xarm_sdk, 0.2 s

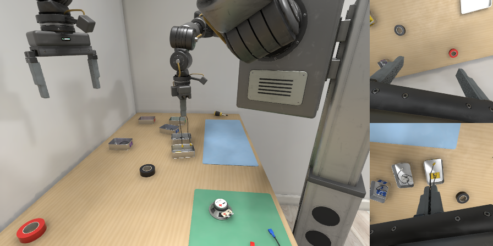R 404 39 185, -1 0 -100, -72 69 0, 2. L 448 428 354, 0 0 -100, 0 100 0, 110. Base. Camera -38 641 433, 55 -75 -36, -81 -58 -3
right.set_servo_cartesian([404.5, 39.2, 185.4, 179.8, -0.3, -133.9])
right.set_gripper_position(16)
left.set_servo_cartesian([447.8, 427.5, 353.7, -180.0, 0.0, 180.0])
left.set_gripper_position(850)
base.move(0.0, 0.0, 0.0)

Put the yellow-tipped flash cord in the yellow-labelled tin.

right.set_servo_cartesian([403.3, 52.5, 186.3, 179.8, -0.3, -138.4])
right.set_gripper_position(36)
left.set_servo_cartesian([448.0, 426.8, 353.9, -180.0, 0.0, 180.0])
